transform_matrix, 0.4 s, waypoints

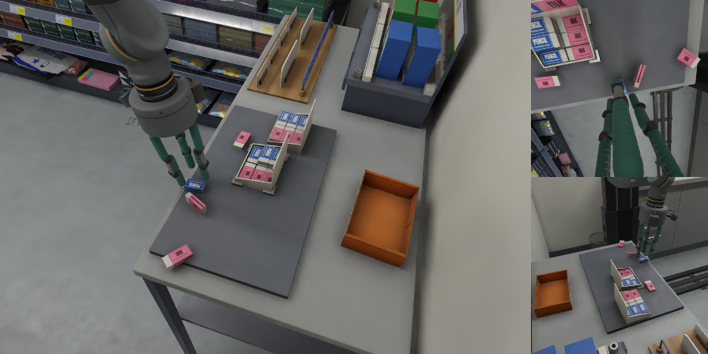R 525 -128 911, 1 -16 -99, -84 -54 8, 40. Camera 122 -396 1483, 60 17 -78, 31 -95 4
matrix: 0.541 -0.841 0.011 0.525 -0.829 -0.536 -0.160 -0.128 0.140 0.077 -0.987 0.911; gripper: 0.040

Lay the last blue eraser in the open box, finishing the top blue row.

matrix: 0.611 -0.791 0.011 0.518 -0.781 -0.605 -0.153 -0.122 0.128 0.085 -0.988 0.903
